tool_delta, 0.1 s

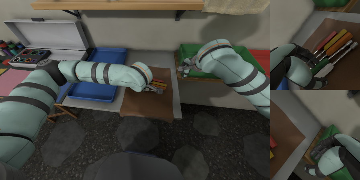R 218 362 325, 0 100 0, 13 0 99, 20, tips 13 23 104, 18 56 105, 4 56 105. L 33 406 287, 0 100 -1, -24 -1 -97, 34, tips 13 -16 105, 18 -63 106, 4 -62 105. Base. Head 9 41. Camera 454, -3 83 55, 100 4 0

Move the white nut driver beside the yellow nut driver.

R500500500500500500501t500500500i500500500m500500500 L500500501500500500499t500500500i500500500m500500500 B500500500 E499500
